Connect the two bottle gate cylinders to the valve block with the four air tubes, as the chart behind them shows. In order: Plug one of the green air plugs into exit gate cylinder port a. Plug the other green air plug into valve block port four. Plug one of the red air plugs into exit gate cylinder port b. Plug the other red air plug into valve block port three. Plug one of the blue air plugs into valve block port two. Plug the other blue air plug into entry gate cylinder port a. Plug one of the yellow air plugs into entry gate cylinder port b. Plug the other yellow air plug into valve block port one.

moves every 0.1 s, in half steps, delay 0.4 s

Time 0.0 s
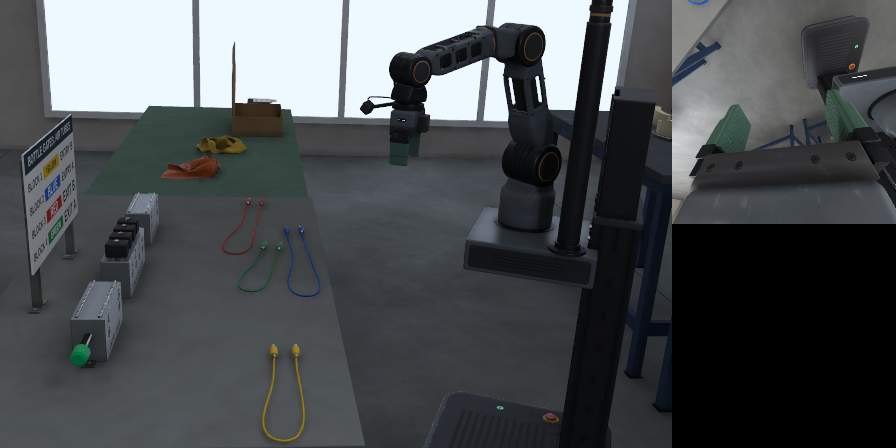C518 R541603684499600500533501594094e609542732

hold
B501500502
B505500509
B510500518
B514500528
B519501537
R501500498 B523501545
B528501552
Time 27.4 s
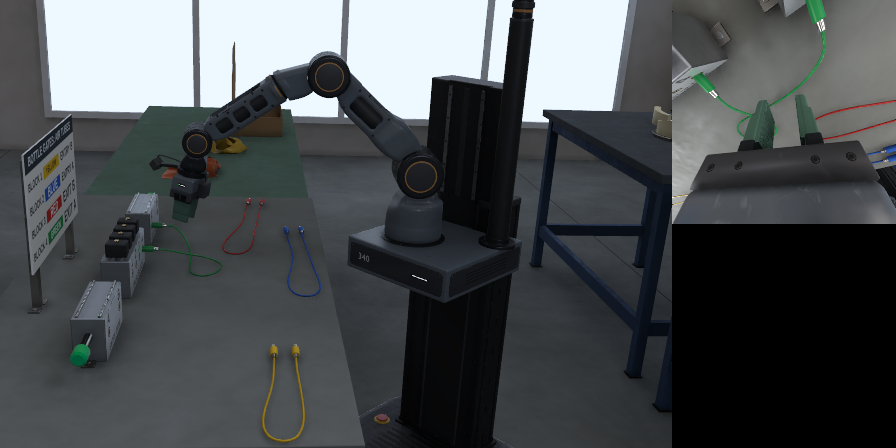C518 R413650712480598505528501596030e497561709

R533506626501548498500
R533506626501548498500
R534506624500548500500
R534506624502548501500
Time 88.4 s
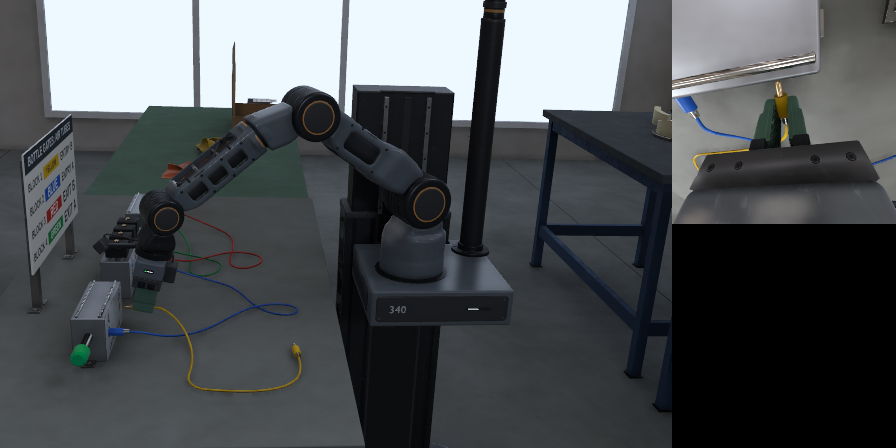C518 R411662603479598498492500600013e489570632

R476500497
R474500495
R472502496
R467502496
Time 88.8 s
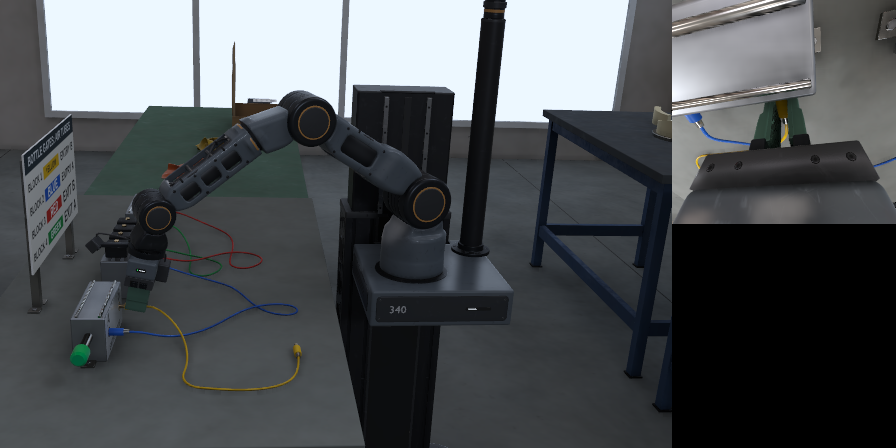C518 R407661603479598499492500600013e487572632

R470500495
R472500496
R481500497
R489500498
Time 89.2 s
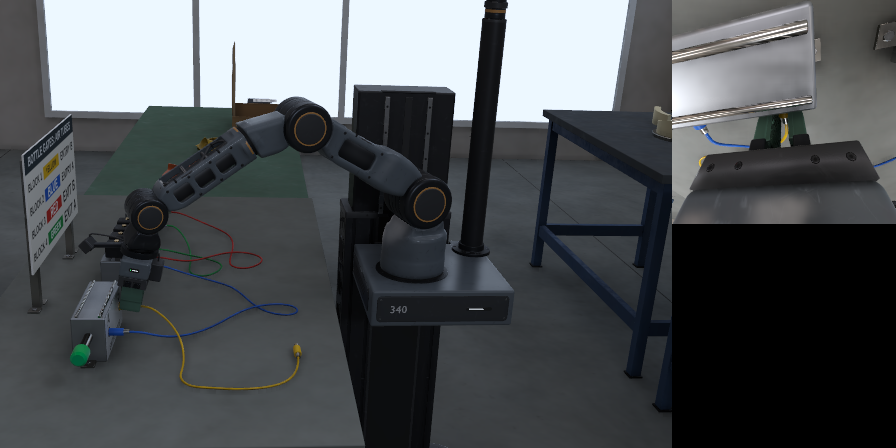C518 R405661603481598499492499600013e485576631

R498500499
R503500499
R504498500
R504498500
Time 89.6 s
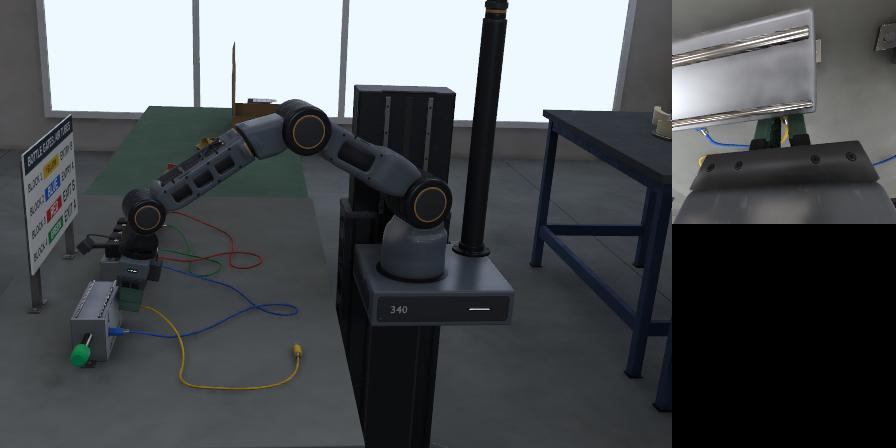C518 R405662603482598499492499600013e484576631

R504498500
hold
R504498500500500500517
hold
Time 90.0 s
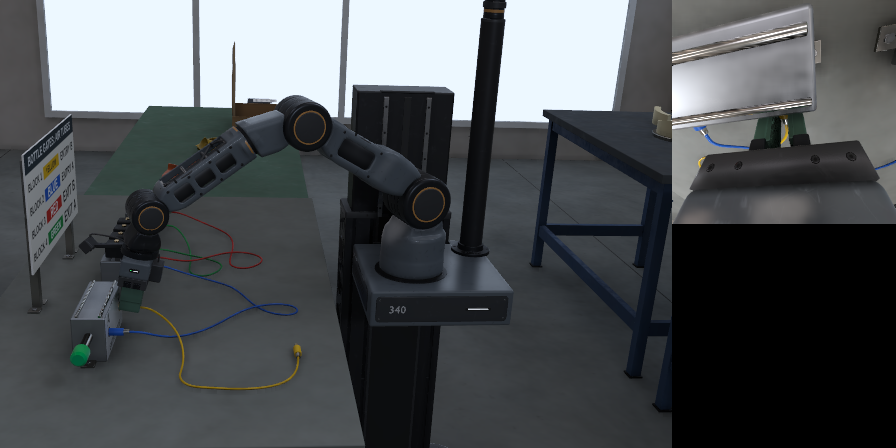C518 R405662603479598498492500600013e485574632

hold
hold
hold
hold
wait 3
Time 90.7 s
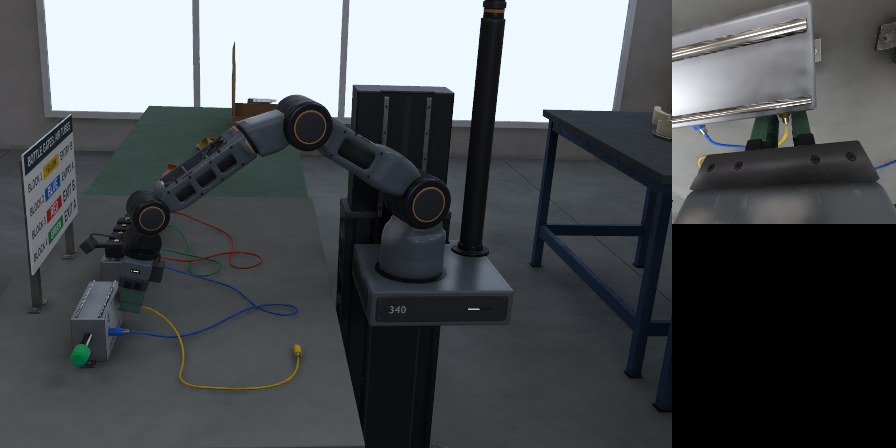C518 R405662603479598498492500600028e485574632

hold
R512482500
R526464500500504500500
R550452496500514500500
R573452490500528500500
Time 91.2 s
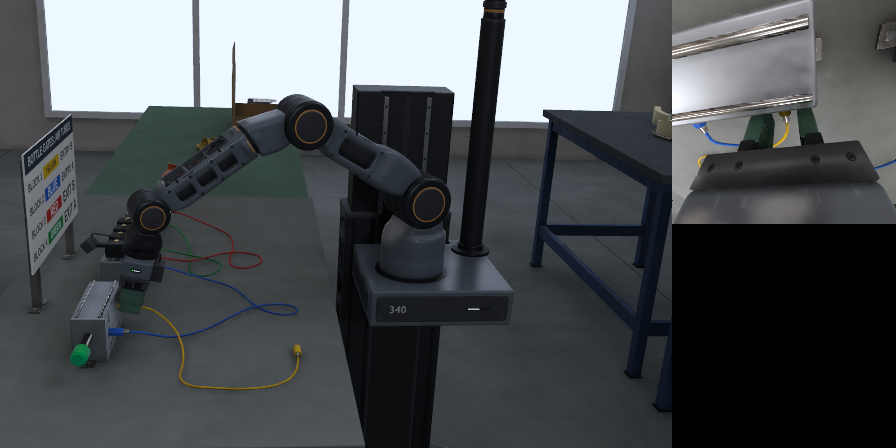C518 R405662603479598498492500600030e486574632

R594466479502546501500
R605484473503560499500
R609498468501566498500
R610506466500566500500
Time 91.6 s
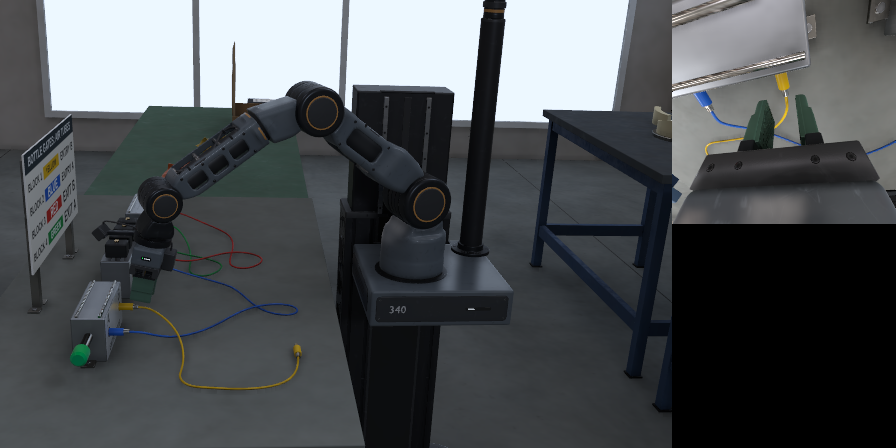C518 R413654603479598499499500600030e490567632

R613508465500566500500
R611508464501568498500
R611508464501568498500
R611512464500566500500
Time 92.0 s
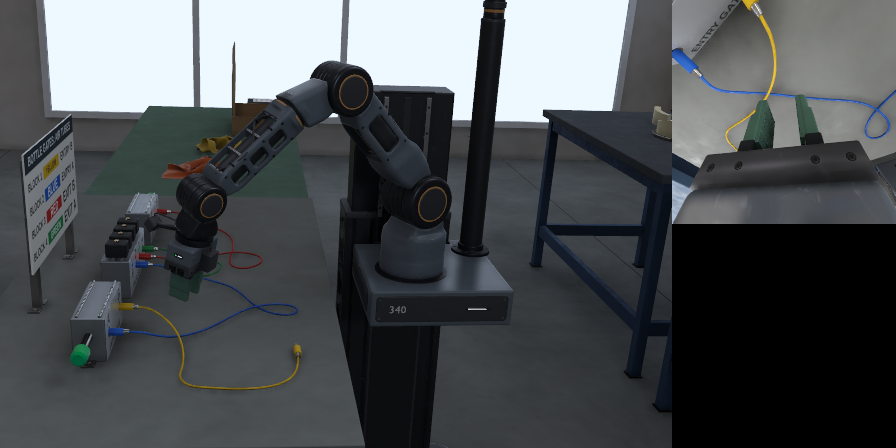C518 R435651596481598508541500591030e503557630

R611514464500566500500
R608518465501566498500
R594526468501558498500
R578532474500548500500
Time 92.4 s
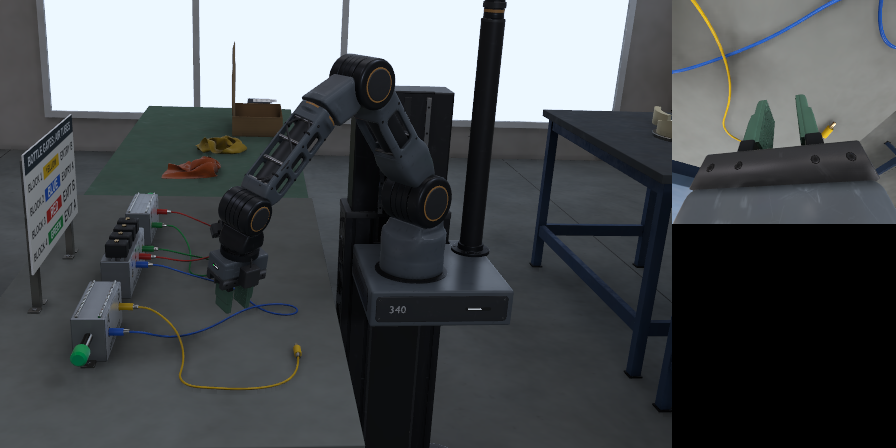C518 R459653588487598517579500561030e513553626

R552534481500530500500
R531530489498514499500
R515522495
R507512497
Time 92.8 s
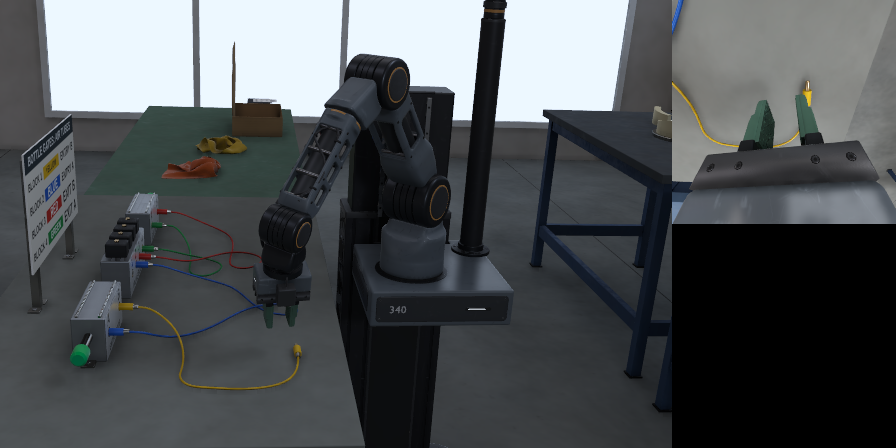C518 R480657581495598521598500521030e520552622

R504506498
hold
hold
hold
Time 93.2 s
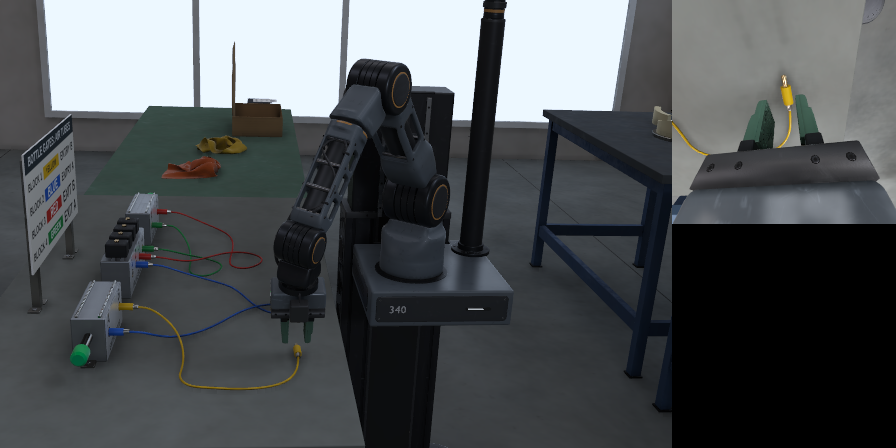C518 R486663579497598520599500511030e521554618

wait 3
R503512499
R504524498
R504532498503498499500
R501530498
R500524500500500500500
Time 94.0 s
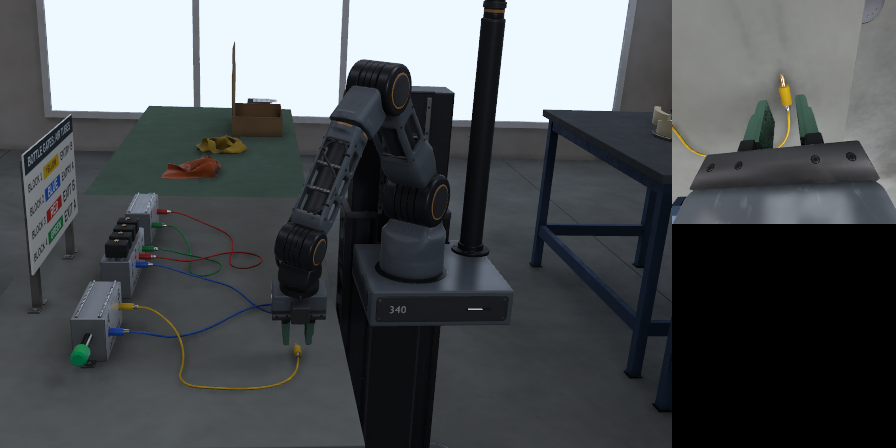C518 R486663579498598520599500511030e521554617

R500516500
hold
hold
R500500500500500500470
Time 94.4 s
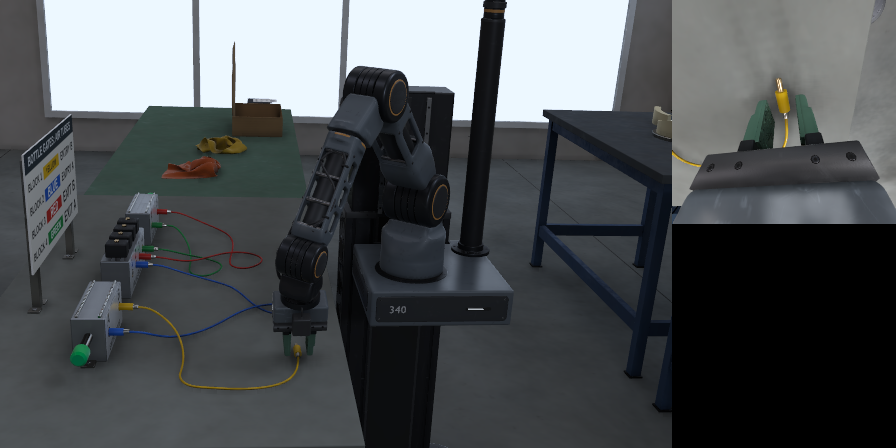C518 R487669578498598522599500512030e519557614

hold
hold
hold
hold
hold
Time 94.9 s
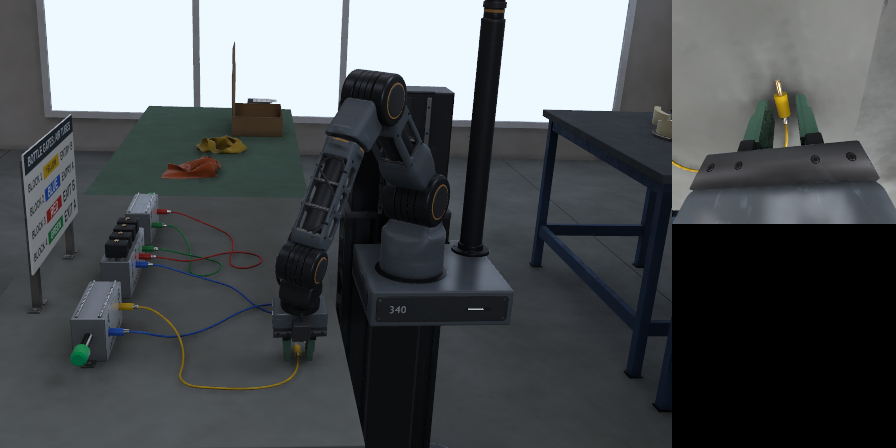C518 R487671578498598521599500512030e518558613

hold
hold
R500478500
R498454503500494500500
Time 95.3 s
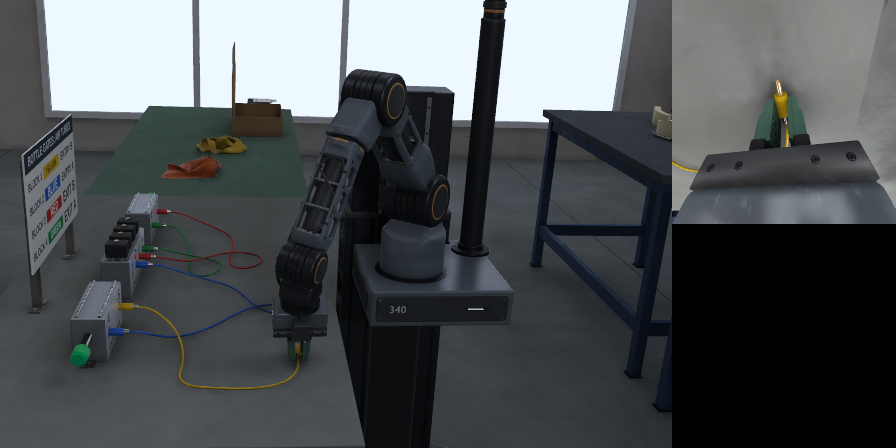C518 R487671578498598521599500512013e518558613

R485430516500480500500
R466420531500466500500
R441436555500454500500
R420462577500446500500
R408486588500444500500
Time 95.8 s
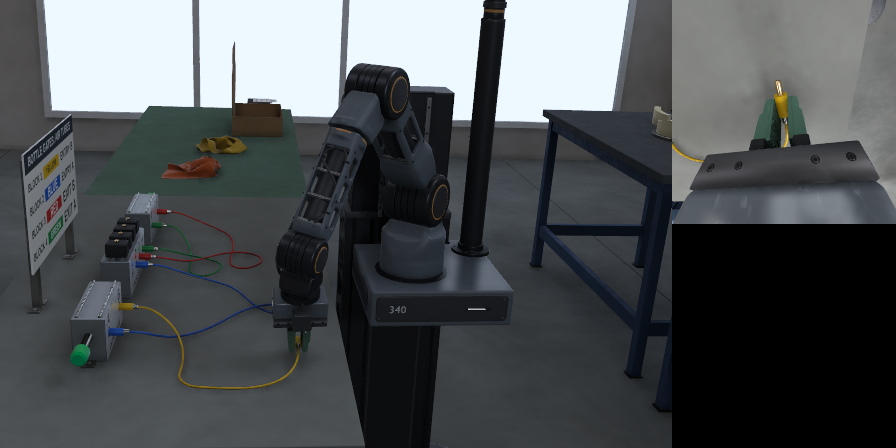C518 R487665579497598521599500516013e520555616

R406498592500444500500
R406502592500442500500
R406502592500442500500
R406504592500444500500
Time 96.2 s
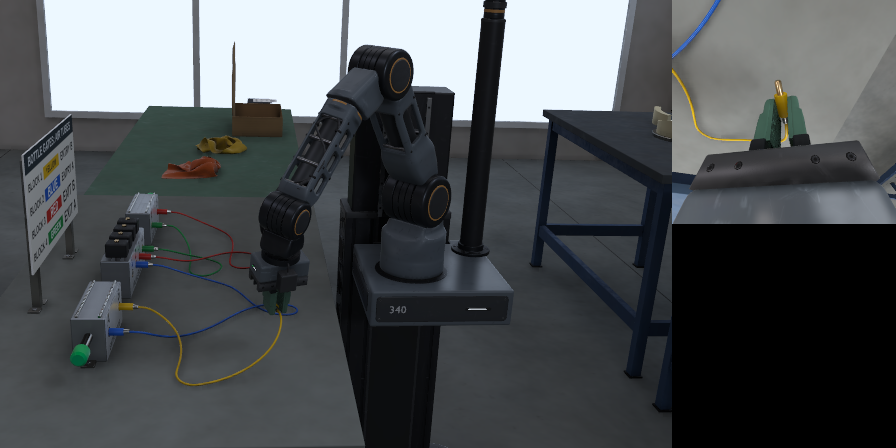C518 R473653592490598518587500549013e522548628

R405504589500444500500
R405504589499442502500
R405504589499442502500
R402508587500444500500
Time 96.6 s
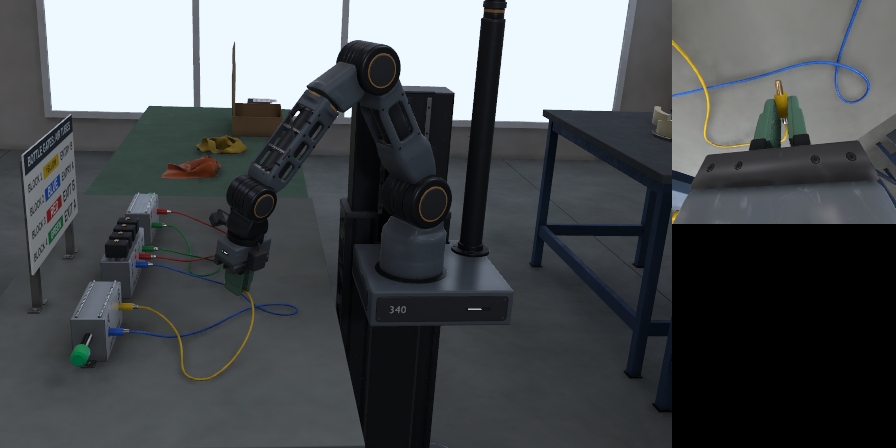C518 R453653612484598512560500580013e516547637

R400514578500446500500
R406524561499456502500
R416530541501468503500
R437528521501482503500
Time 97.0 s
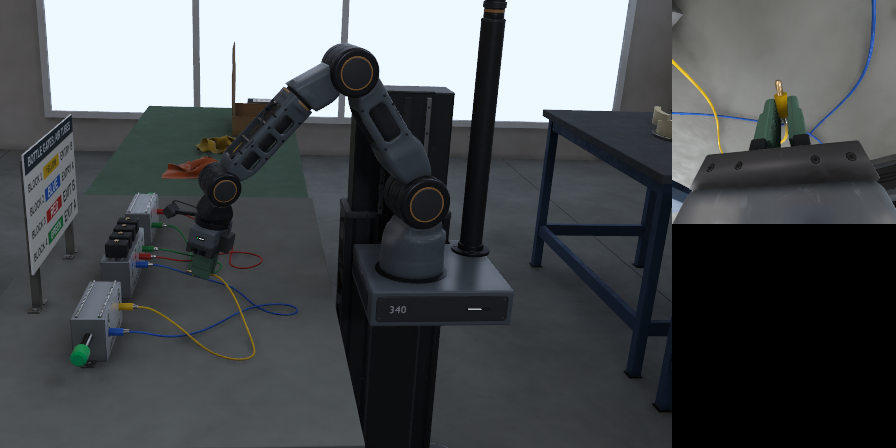C518 R433654631480598504522500598013e507550644

R456524510
R476516504
R487510501
R494504498500500500500
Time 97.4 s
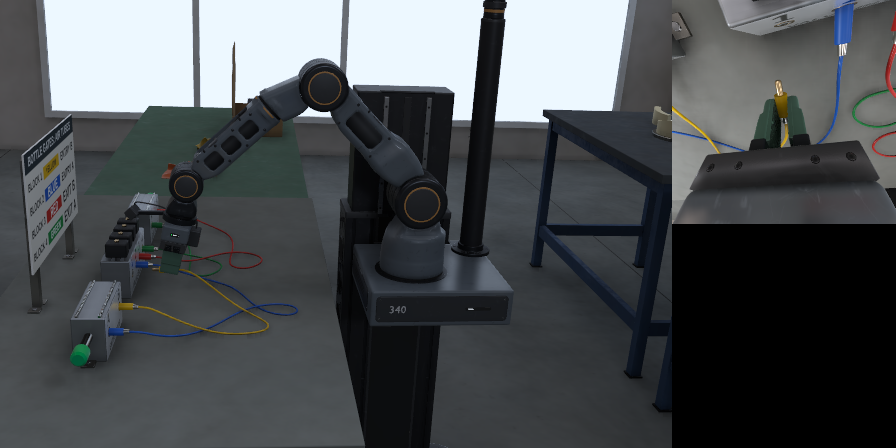C518 R415659643479598499493500600013e494559650

hold
hold
R500500500
hold
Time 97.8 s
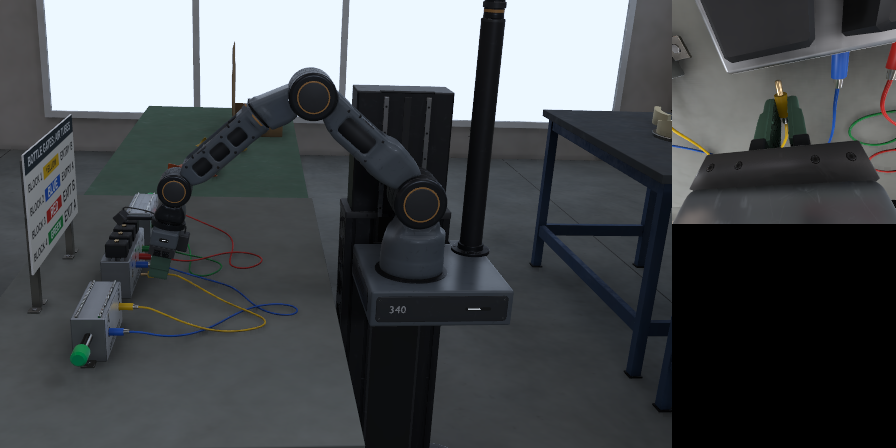C518 R410661644479598498492500600013e489564651

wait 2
R492500505
R486500510
R484500511
R481498507
R482500503
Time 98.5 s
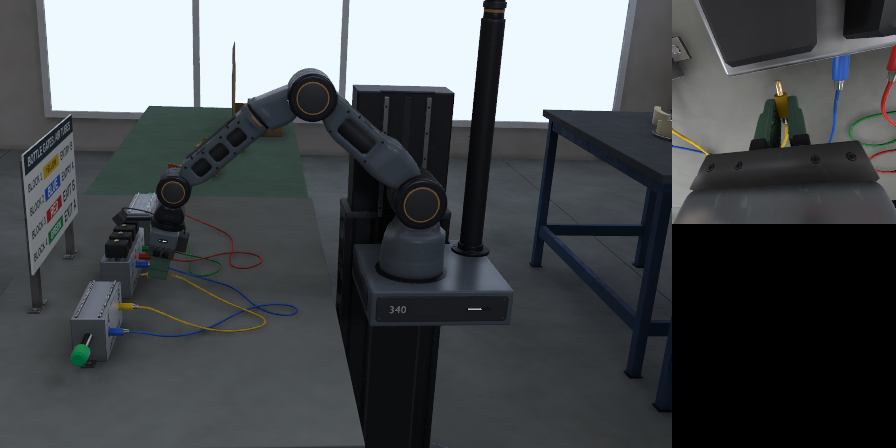C518 R409662644479598498492500600013e489564651

R483500501
R482500498
R478498498
R475500498
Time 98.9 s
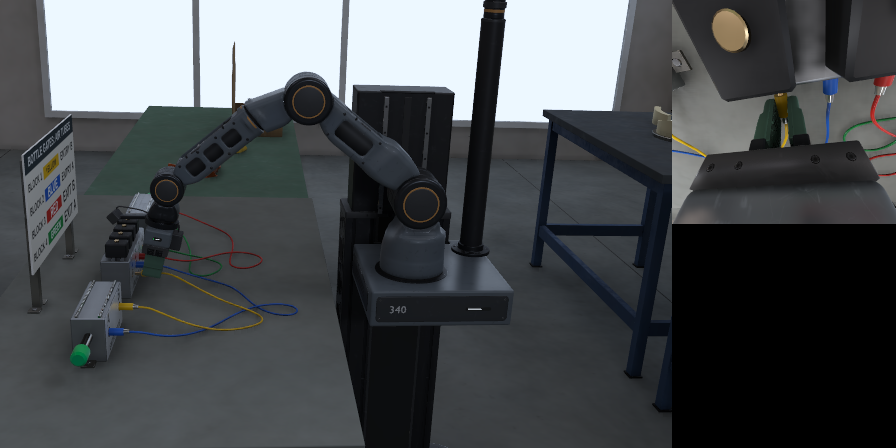C518 R406661646479598498492500600013e487566652

R475500498
R473502497
R469500497
hold
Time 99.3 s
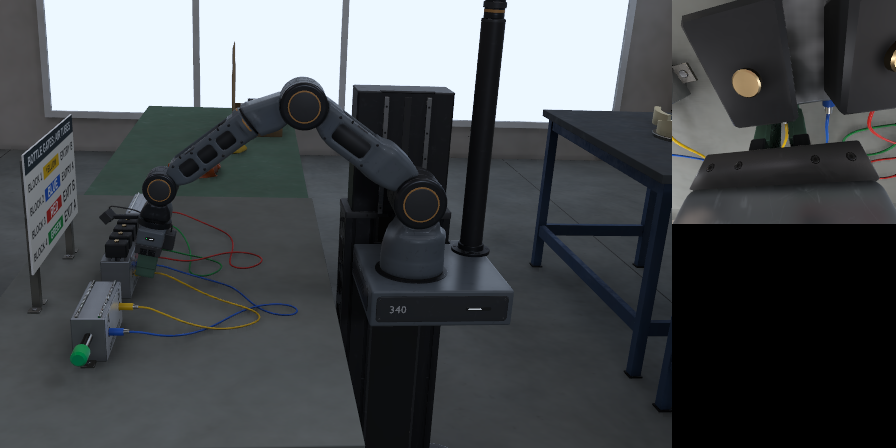C518 R403661646480598498492500600013e485568651

hold
R481500497
R489500498
R497500498
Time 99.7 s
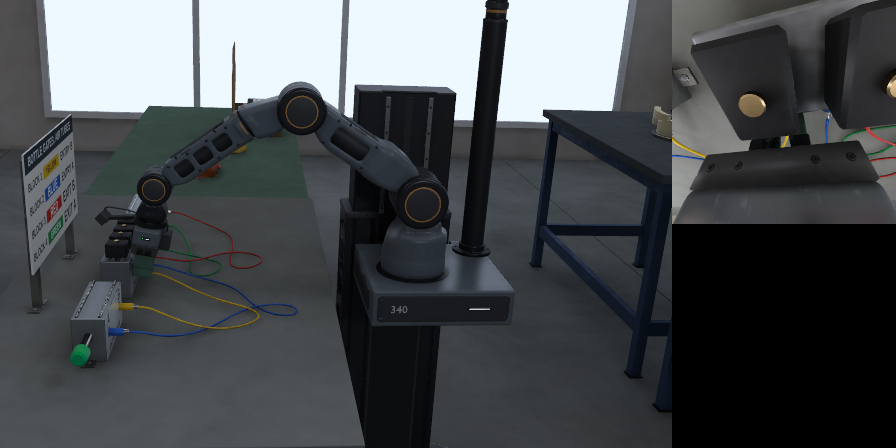C518 R401661646482598499492500600013e483571651

R503500499
R504498500
hold
hold
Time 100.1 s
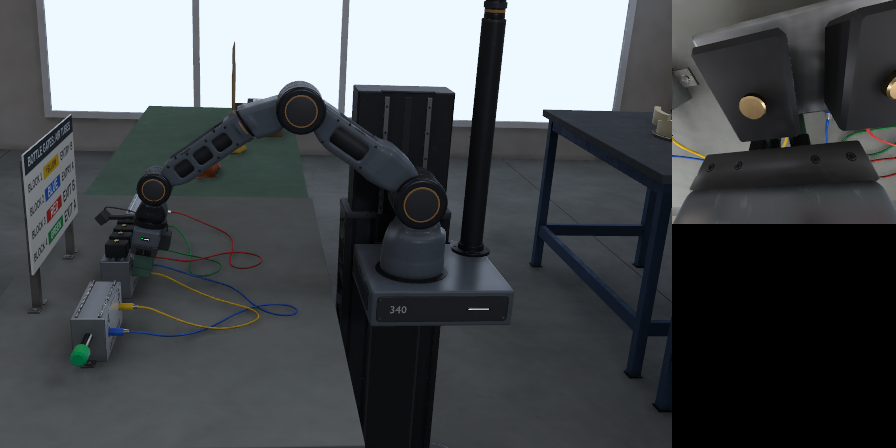C518 R401662646481598498492500600013e483571651

R504498500500500500517
hold
hold
hold
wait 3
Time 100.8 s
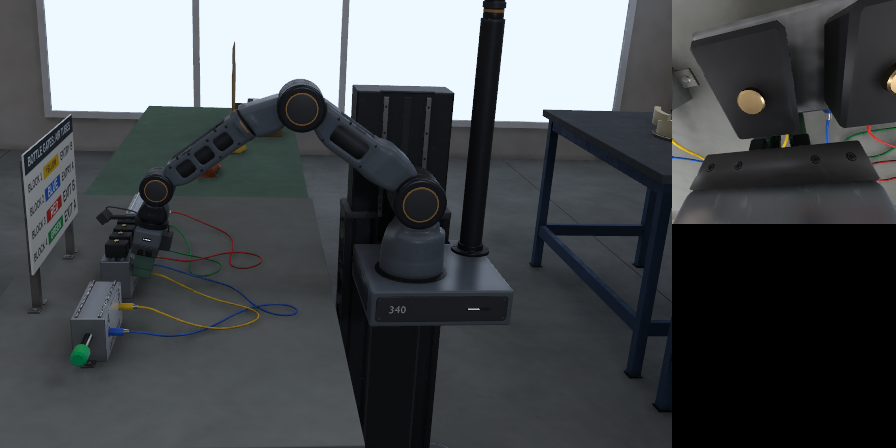C518 R401662646479598498492500600013e484569651

hold
hold
hold
R509484501500500500530
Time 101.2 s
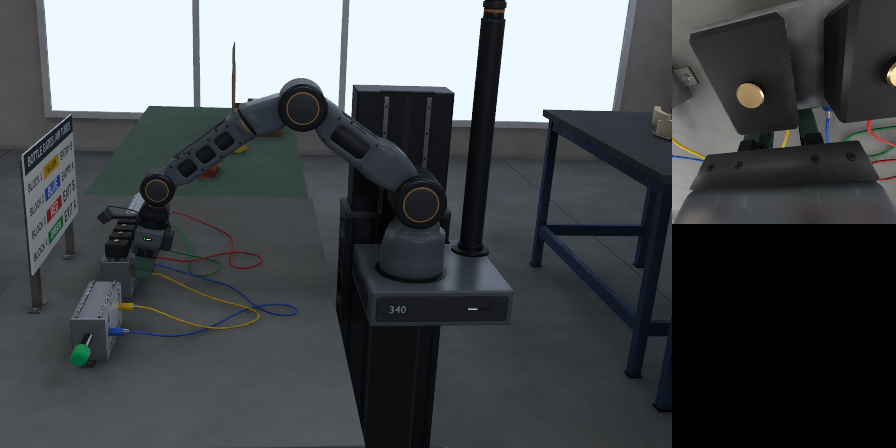C518 R402661646479598498492500600030e484569651

R518466502
R532444506
R546434513
R560428522
R570430531
R578438538
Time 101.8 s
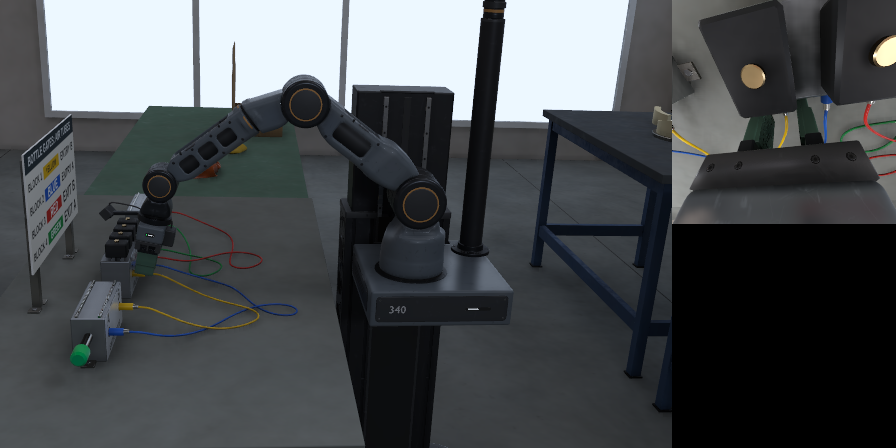C518 R404657646479598498492500600030e489564652

R579444544
R572454539
R561462534
R545472526
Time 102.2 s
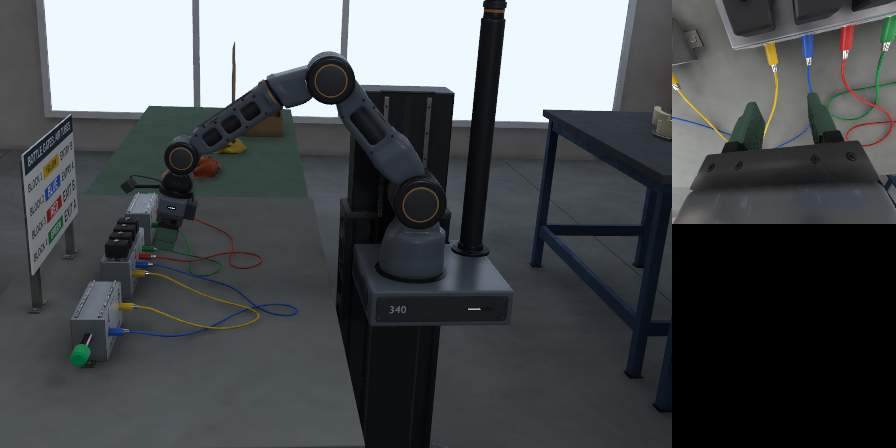C518 R416644650479598498492500600059e500554654

R531482518
R518490509
R508494505
hold
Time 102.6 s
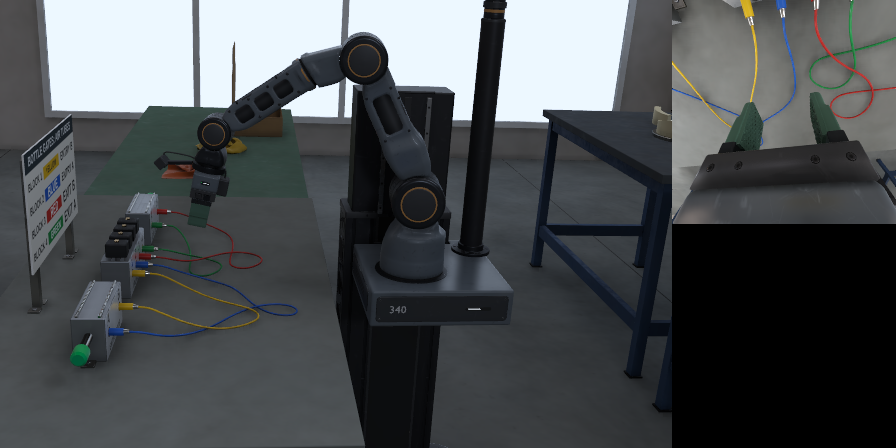C518 R431633658479598498492500600060e516545657

R502500501
R502500501
hold
hold
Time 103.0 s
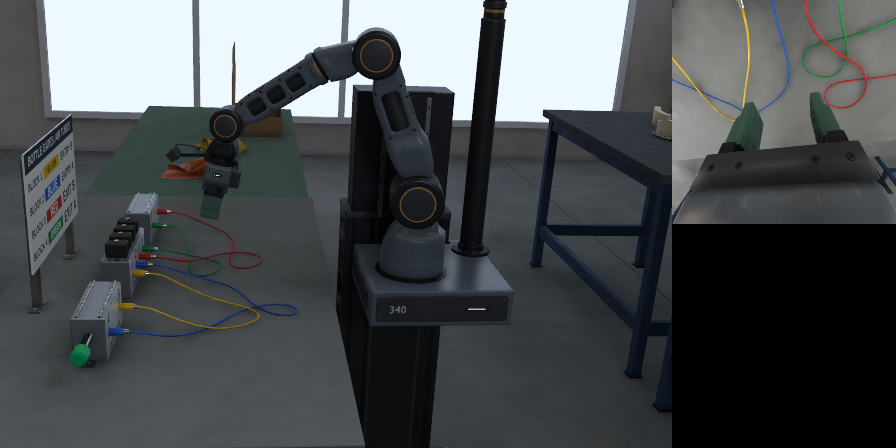C518 R436630661479598498492500600060e521543658

hold
hold
hold
hold
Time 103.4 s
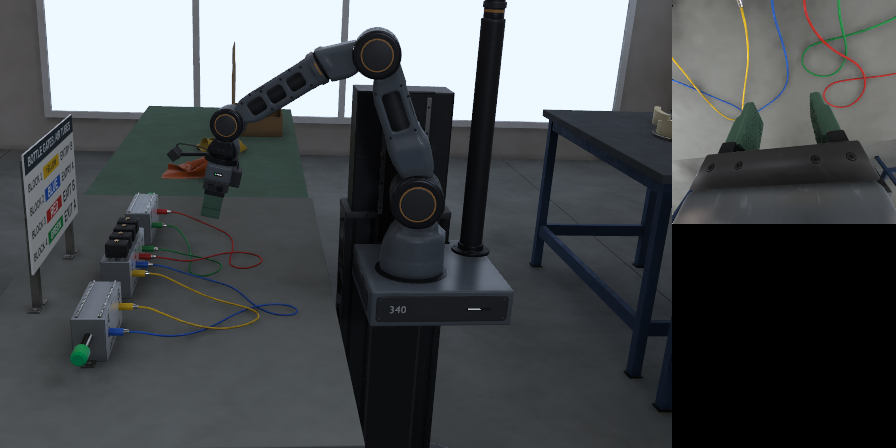C518 R436630661479598498492500600060e521543658

hold
hold
hold
hold
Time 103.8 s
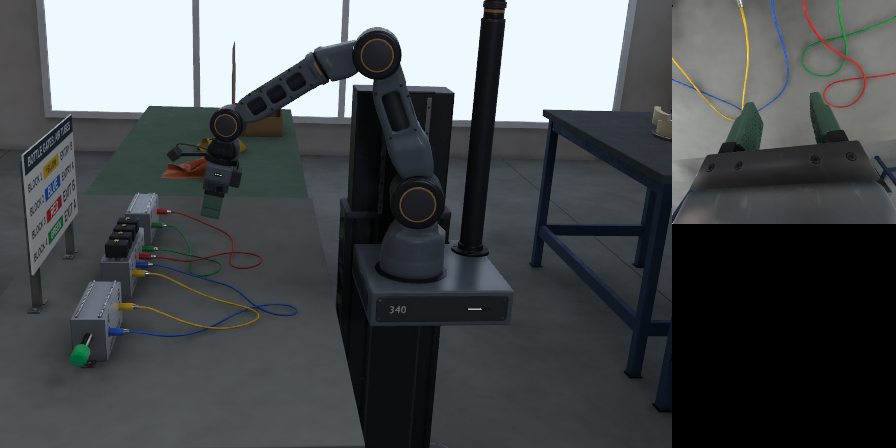C518 R436630661479598498492500600060e521543658

hold
hold
hold
hold
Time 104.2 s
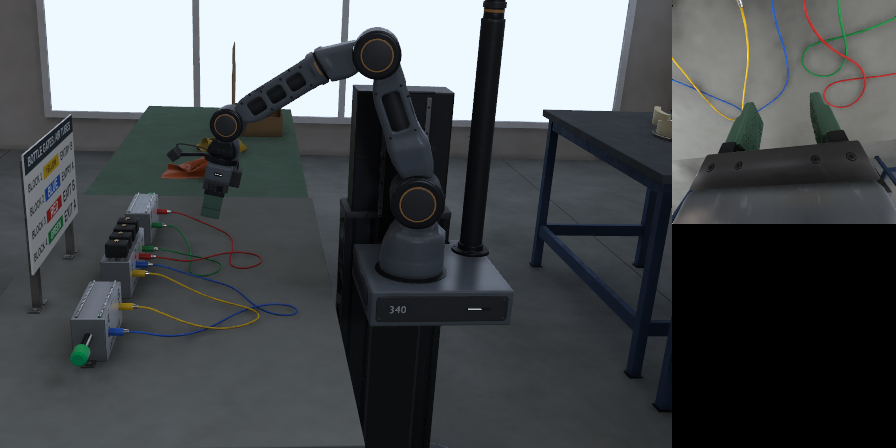C518 R436630661479598498492500600060e521543658

done
